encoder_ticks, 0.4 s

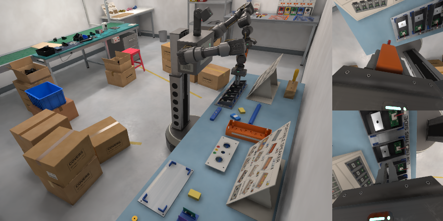R joints 108 0 -108 109 -68 12 110, 424 -10 105, -1 -1 -100, -100 3 1, 8. L joints 132 37 -110 134 -71 28 152, 390 236 245, 0 0 -100, -55 -83 0, 42. Torso joints 679. Base. Camera 765 -1593 931, -46 68 -57, 85 52 -6
3272,2049,825,3288,1270,2179,3297,8,3555,2470,796,3574,1238,2371,3783,42,679,0,0,2048

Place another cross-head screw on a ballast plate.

3230,1945,813,3156,1276,2174,3274,0,3556,2468,797,3574,1238,2373,3785,32,679,0,0,2048
